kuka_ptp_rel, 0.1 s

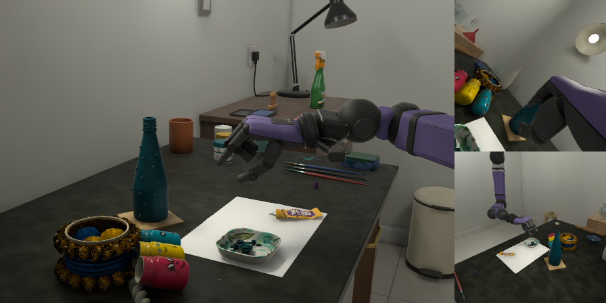R joints 66 6 94 -68 -18 3, 427 -288 140, 62 -7 -78, 78 7 62, 17, tips 15 21 122, 15 70 123, 7 36 87, -8 31 78, -18 32 71. Torso joints 295. Base. Camera 412 545 399, 3 -96 -27, -100 -4 3

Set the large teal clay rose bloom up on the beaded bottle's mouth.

PTP_REL {A1 -0.32, A2 -0.35, A3 1.64, A4 -0.82, A5 -1.93, A6 -1.94}
GRIP(14.8)
